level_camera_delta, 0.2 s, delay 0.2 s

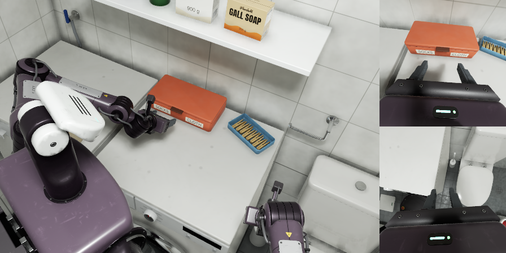R 256 957 485, 8 90 43, 97 2 -23, 32. L -50 996 922, 39 57 72, 88 -1 -47, 75. Base. Camera 1118, 4 75 66, 100 -5 0

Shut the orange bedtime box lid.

done
